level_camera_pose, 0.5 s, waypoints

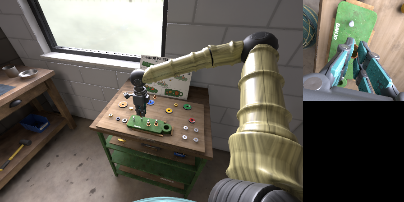R -61 562 570, 0 100 0, 28 0 96, 11. Base. Head -29 40. Camera 675, 0 64 77, 100 0 0
R485641392500600500528500596011 B500500500 E500500

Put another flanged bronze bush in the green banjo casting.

R485646393500600500527500596000
